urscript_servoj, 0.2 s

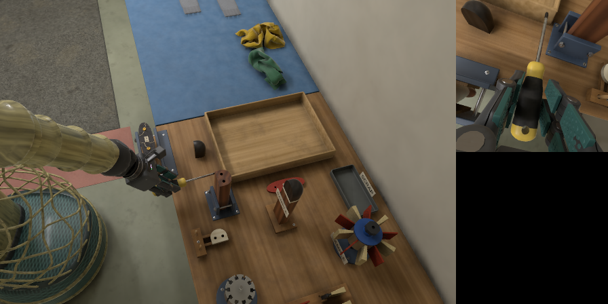R joints 135 11 23 125 46 23 116, 687 -73 86, 47 14 -87, 31 -95 1, 32. Torso joints 642. Base. Camera 808 -522 983, 5 53 -85, 100 -2 5
servoj([2.3526, 0.1960, 0.3962, 2.1829, 0.8093, 0.4091, 2.0304])
rq_move(183)
set_torso([0.642])
set_base([0.000, 0.000, 0.0000])

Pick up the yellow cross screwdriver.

servoj([2.2627, 0.2431, 0.4344, 2.1763, 0.7396, 0.5033, 2.0672])
rq_move(212)
set_base([0.000, 0.000, -0.0002])
